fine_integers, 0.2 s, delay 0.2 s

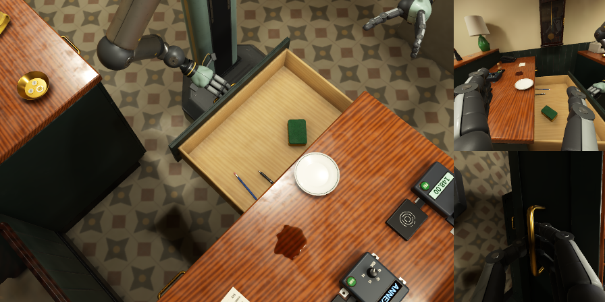R 216 -247 48, 75 29 -59, 62 0 79, 0, tips 0 -2 142, 23 9 148, 0 8 147, -23 -3 143. L 571 79 422, 8 -99 -8, -98 -6 -20, 126, tips 0 76 145, 23 -74 147, 0 -74 147, -23 -74 147. Camera 747 -708 1420, -25 21 -94, 71 71 -3
21557,-24673,4845,16210,18696,11118,0,0,-216,14157,2303,879,14802,0,840,14740,-2303,-294,14251,57072,7945,42248,12248,-13871,13737,12610,0,7576,14485,2303,-7410,14652,0,-7410,14652,-2303,-7410,14652

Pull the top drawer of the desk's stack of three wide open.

18440,-24506,5081,16139,18833,11336,34,0,1993,12656,2303,-1095,13799,0,-974,13849,-2303,-1072,13883,57029,7966,42262,12239,-13874,13754,12610,0,7576,14485,2303,-7410,14652,0,-7410,14652,-2303,-7410,14652
